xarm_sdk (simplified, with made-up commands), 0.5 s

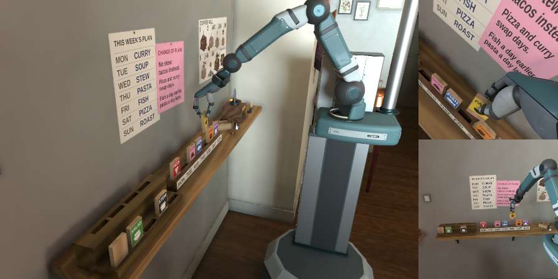R 243 -549 185, 11 6 -99, 12 -99 -4, 8, tips 15 35 124, 21 59 126, 5 59 125. Base. Camera 1425 -106 607, -87 -31 -39, -34 94 0
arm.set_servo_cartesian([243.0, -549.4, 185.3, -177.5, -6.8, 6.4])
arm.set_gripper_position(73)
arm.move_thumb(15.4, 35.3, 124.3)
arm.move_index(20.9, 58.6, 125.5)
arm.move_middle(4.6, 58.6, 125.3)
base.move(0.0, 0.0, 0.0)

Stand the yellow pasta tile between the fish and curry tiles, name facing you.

arm.set_servo_cartesian([247.8, -550.1, 158.5, -179.7, -12.2, 0.7])
arm.set_gripper_position(0)
arm.move_thumb(15.4, 40.4, 123.4)
arm.move_index(20.9, 55.7, 124.5)
arm.move_middle(3.9, 55.9, 124.1)
